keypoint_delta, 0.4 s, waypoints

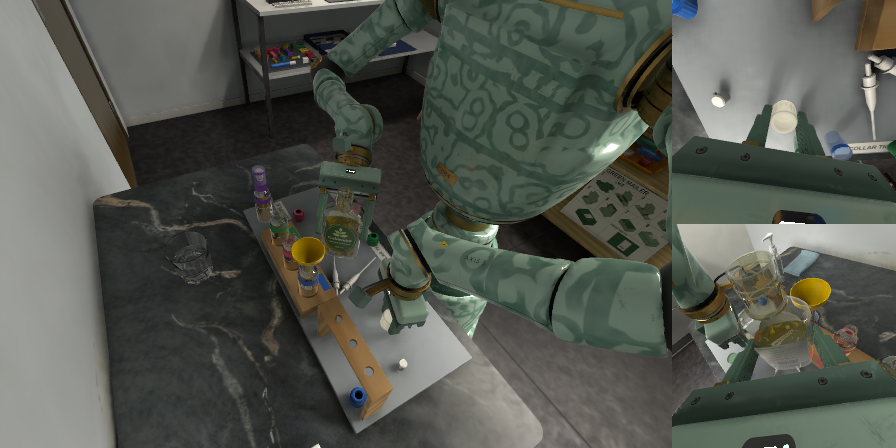R 37 457 401, -13 54 -83, -99 1 16, 72. L 137 576 291, 0 100 0, -19 0 98, 33. Base. Camera 607, 4 74 67, 100 -6 0

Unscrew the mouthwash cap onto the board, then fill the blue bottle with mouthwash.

R500499500492501502508500499 L500499500501500491497500509 B500500500
